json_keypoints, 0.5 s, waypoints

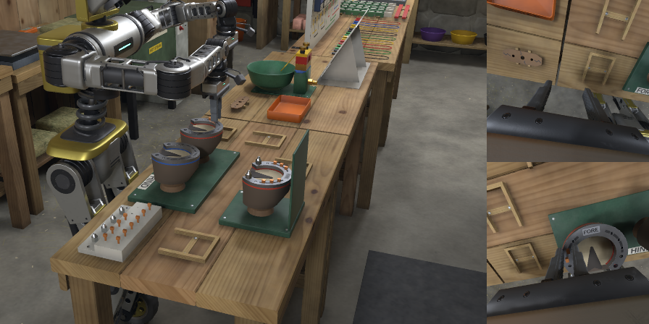R 364 80 1007, 0 0 -100, -4 -100 0, 17. L 300 390 1063, 0 0 -100, -7 -100 0, 60. Base. Camera 864 -1457 1653, -23 87 -44, 96 27 2
{"right": {"points": [364.1, 80.1, 1127.0, 364.4, 98.6, 1007.0, 362.9, 61.8, 1007.0]}, "left": {"points": [300.2, 389.8, 1183.2, 297.4, 350.5, 1063.1, 303.0, 429.8, 1063.3]}, "base": [0.0, 0.0, 0.000]}

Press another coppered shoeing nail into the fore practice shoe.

{"right": {"points": [353.8, 22.6, 1159.6, 354.1, 41.0, 1039.6, 352.5, 4.3, 1039.6]}, "left": {"points": [300.0, 389.8, 1183.2, 297.2, 350.5, 1063.0, 302.8, 429.8, 1063.3]}, "base": [0.1, 0.0, 0.000]}
